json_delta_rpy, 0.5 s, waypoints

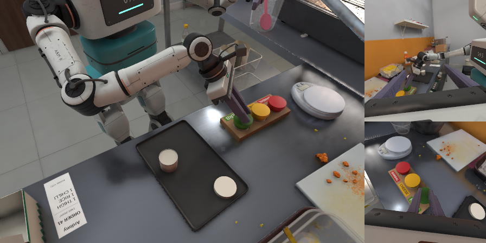R 623 21 69, 54 30 -79, 49 -87 0, 24. L 406 201 292, 22 -97 -12, -98 -22 3, 128. Base. Camera 804 -455 580, -44 48 -76, 73 69 1

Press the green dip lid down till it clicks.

{"right": {"position": {"x": -18.4, "y": 10.8, "z": 71.1}, "rotation": {"roll": -0.5, "pitch": 0.8, "yaw": 0.2}, "grip": 0.53}, "left": {"position": {"x": 0.4, "y": 0.0, "z": 0.5}}, "base": {"forward": -0.4, "left": 0.0, "turn_left": 0.0}}
